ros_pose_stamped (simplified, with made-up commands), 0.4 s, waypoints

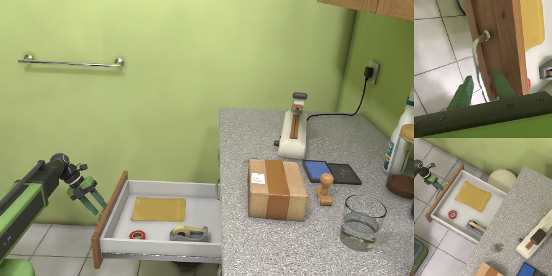R 199 613 55, 55 0 -84, 84 0 55, 42. Camera 639 -584 940, -1 91 -41, 100 2 4
pose: {position: {x: 0.1989, y: 0.6134, z: 0.0550}, orientation: {x: 0.676, y: 0.679, z: 0.204, w: 0.202}}
gripper: {position: 0.0416}

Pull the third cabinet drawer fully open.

pose: {position: {x: 0.1990, y: 0.6133, z: 0.1058}, orientation: {x: 0.678, y: 0.676, z: 0.205, w: 0.202}}
